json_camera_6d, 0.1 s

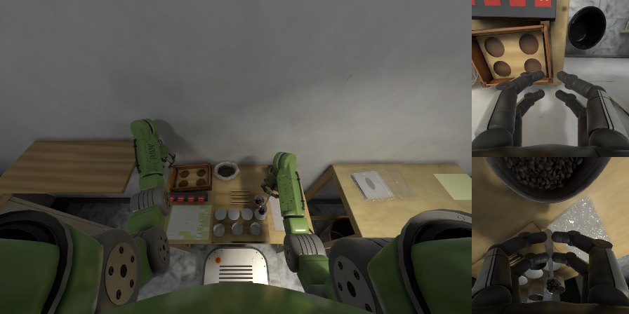R 188 183 821, -3 64 77, 83 44 -34, 5, tips 18 -12 130, 18 10 130, -18 9 130, -18 -10 130. L -365 34 833, 0 57 82, -100 -1 0, 19, tips 18 17 146, 18 -17 146, -18 -17 147, -18 17 146. Base. Head 0 55. Camera 852, 0 -57 -82
{"right": {"position": [0.188, 0.183, 0.821], "rotation": [0.551, -0.629, 0.548, 0.834, 0.438, -0.336], "gripper": 0.005, "thumb": [0.018, -0.012, 0.130], "index": [0.018, 0.010, 0.130], "middle": [-0.018, 0.009, 0.130], "ring": [-0.018, -0.010, 0.130]}, "left": {"position": [-0.365, 0.034, 0.833], "rotation": [-0.008, 0.820, -0.572, -1.000, -0.007, 0.003], "gripper": 0.019, "thumb": [0.018, 0.017, 0.146], "index": [0.018, -0.017, 0.146], "middle": [-0.018, -0.017, 0.147], "ring": [-0.018, 0.017, 0.146]}, "base": [0.000, 0.000, 0.000], "head": [-0.002, 0.959]}

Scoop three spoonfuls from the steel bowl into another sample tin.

{"right": {"position": [0.151, 0.208, 0.805], "rotation": [0.390, -0.700, 0.598, 0.921, 0.305, -0.244], "gripper": 0.005, "thumb": [0.018, -0.011, 0.130], "index": [0.018, 0.009, 0.130], "middle": [-0.018, 0.009, 0.129], "ring": [-0.018, -0.009, 0.130]}, "left": {"position": [-0.365, 0.034, 0.833], "rotation": [-0.008, 0.820, -0.572, -1.000, -0.007, 0.004], "gripper": 0.019, "thumb": [0.018, 0.017, 0.146], "index": [0.018, -0.017, 0.146], "middle": [-0.018, -0.017, 0.146], "ring": [-0.018, 0.017, 0.146]}, "base": [0.000, 0.000, 0.000], "head": [-0.003, 0.959]}
